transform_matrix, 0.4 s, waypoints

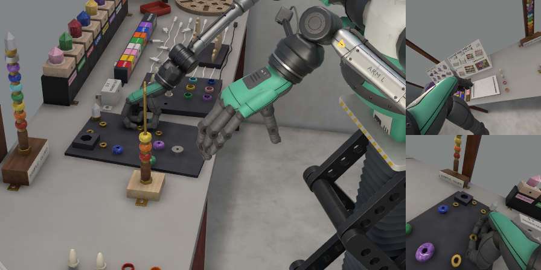R 502 -369 808, 11 33 -94, 95 -31 1, 5, tips 17 31 106, 18 60 108, 7 44 74, -10 40 66, -21 39 60. L 432 250 1174, 0 0 -100, -100 0 0, 96, tips 15 12 123, 21 -106 124, 4 -106 125, -13 -107 122, -28 -104 102. Base. Camera 712 1075 1751, -21 -81 -55, -97 23 4
right matrix: 0.286 0.952 0.112 0.502 0.894 -0.307 0.328 -0.369 0.346 0.006 -0.938 0.808; gripper: 0.005; thumb: 0.017 0.031 0.106; index: 0.018 0.060 0.108; middle: 0.007 0.044 0.074; ring: -0.010 0.040 0.066; little: -0.021 0.039 0.060
left matrix: 0.000 -1.000 -0.002 0.432 -1.000 0.000 0.000 0.250 0.000 0.002 -1.000 1.174; gripper: 0.096; thumb: 0.015 0.012 0.123; index: 0.021 -0.106 0.124; middle: 0.004 -0.106 0.125; ring: -0.013 -0.107 0.122; little: -0.028 -0.104 0.102
base: 0.000 0.000 0.000

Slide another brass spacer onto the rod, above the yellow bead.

right matrix: 0.286 0.952 0.111 0.502 0.894 -0.307 0.327 -0.369 0.346 0.006 -0.938 0.812; gripper: 0.000; thumb: 0.018 0.036 0.104; index: 0.019 0.054 0.105; middle: 0.007 0.044 0.072; ring: -0.010 0.040 0.064; little: -0.021 0.039 0.057
